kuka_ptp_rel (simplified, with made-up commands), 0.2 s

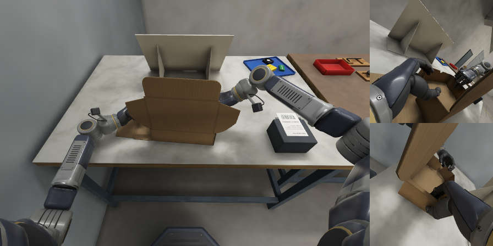R joints 38 79 -87 66 119 -69 -70, 545 -115 828, 1 12 -99, 2 99 12, 7, tips 16 35 124, 22 57 124, 6 56 123, -10 44 59, -22 40 54. L joints 54 35 -58 71 116 -58 -12, 558 128 857, -7 -98 -17, -98 10 -17, 48, tips 20 -18 124, 24 -80 125, 8 -81 125, -10 -41 65, -22 -40 58. Torso joints 470. Base. Head 0 50. Camera 108 0 1327, 64 0 -77, 0 -100 0

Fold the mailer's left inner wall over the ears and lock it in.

R: PTP_REL {A1 0.12, A2 0.07, A3 0.08, A4 -0.02, A5 0.04, A6 -0.18, A7 -0.05}
R: GRIP(0.0)
R: SET_thumb({thumb_x 0.0, thumb_y 1.3, thumb_z -1.1})
R: SET_index({index_x 0.5, index_y -1.5, index_z -0.8})
R: SET_middle({middle_x 0.3, middle_y -1.7, middle_z -1.7})
R: SET_little({little_x -0.5, little_y 1.1, little_z -1.7})
L: GRIP(51.7)
